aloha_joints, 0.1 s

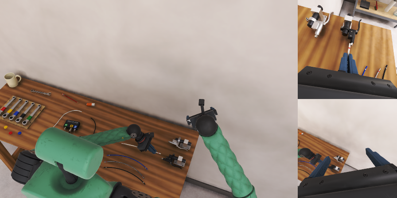R joints 38 60 -3 139 -112 92 8, 613 -354 1418, 74 23 -63, 52 -79 33, 110. L joints 31 24 -56 111 -123 70 -27, 603 -126 925, 1 -64 -77, -100 -2 0, 4. Torso joints 848. Camera -238 -424 2480, 60 24 -76, 37 -93 0
[0.544, 0.414, -0.979, 1.939, -2.138, 1.228, -0.469, 0.03, 0.662, 1.053, -0.048, 2.422, -1.948, 1.608, 0.144, 1.00, 0.848]

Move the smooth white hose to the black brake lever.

[0.514, 0.418, -0.997, 1.924, -2.159, 1.194, -0.487, 0.00, 0.662, 1.053, -0.048, 2.421, -1.949, 1.608, 0.144, 1.00, 0.848]
